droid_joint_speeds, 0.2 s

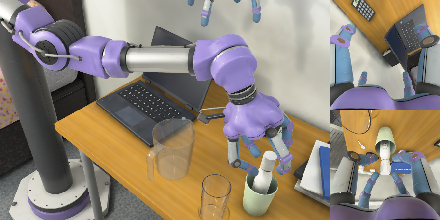R joints 57 13 42 32 -87 -19, 874 -431 185, 45 -8 -89, 74 59 32, 65, tips 0 -42 179, 43 0 178, 0 43 179, -43 0 178. L joints 76 -22 38 59 -153 148, 738 -6 375, 0 0 -100, -43 -90 0, 195, tips 0 110 179, 110 0 179, 0 -110 179, -110 0 179. Camera 712 -975 742, -12 77 -63, 99 16 1

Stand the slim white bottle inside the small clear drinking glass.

[0.00, 0.00, 0.00, 0.00, 0.00, 0.00, 0.71, 0.000, 0.019, 0.000, -0.013, 0.000, 0.000, 0.000, -0.018, 0.000, 0.018, 0.000, 0.000, 0.00, 0.00, 0.00, 0.00, 0.00, 0.00, 0.00, 0.000, 0.000, 0.000, 0.000, 0.000, 0.000, 0.000, 0.000, 0.000, 0.000, 0.000, 0.000]
